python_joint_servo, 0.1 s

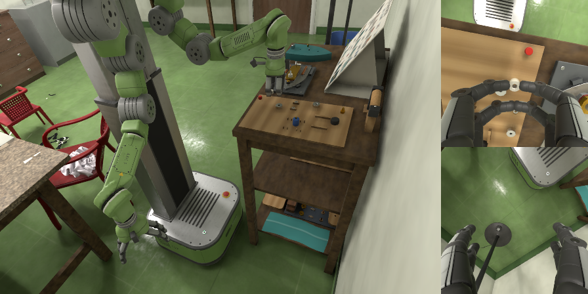R joints 68 -36 41 76 150 98 29, 175 -430 690, 0 0 -100, 60 80 0, 126, tips 18 -74 147, 18 74 147, -18 74 147, -18 -74 147. L joints 2 -35 72 78 117 152 33, 406 205 914, 0 -1 -100, -15 99 -1, 11, tips 18 13 130, 18 -14 130, -18 -6 130, -18 6 130. Torso joints 735. Base. Camera 692 -651 1483, -42 61 -67, 88 45 -14
right.servo_j([1.183, -0.620, 0.714, 1.333, 2.618, 1.715, 0.511])
right.gripper.move(0.126)
right.move_thumb(0.018, -0.074, 0.147)
right.move_index(0.018, 0.074, 0.147)
right.move_middle(-0.018, 0.074, 0.147)
right.move_ring(-0.018, -0.074, 0.147)
left.servo_j([0.032, -0.610, 1.250, 1.362, 2.035, 2.660, 0.583])
left.gripper.move(0.011)
left.move_thumb(0.018, 0.013, 0.130)
left.move_index(0.018, -0.014, 0.130)
left.move_middle(-0.018, -0.006, 0.130)
left.move_ring(-0.018, 0.006, 0.130)
torso.move(0.735)
base.move(0.000, 0.000, 0.000)

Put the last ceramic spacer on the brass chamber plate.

right.servo_j([1.184, -0.594, 0.668, 1.353, 2.619, 1.713, 0.512])
left.servo_j([0.152, -0.574, 1.370, 1.189, 2.055, 2.621, 0.464])
left.gripper.move(0.000)
left.move_thumb(0.018, 0.006, 0.126)
left.move_index(0.018, -0.001, 0.124)
left.move_middle(-0.018, 0.004, 0.123)
left.move_ring(-0.018, -0.004, 0.123)
torso.move(0.739)
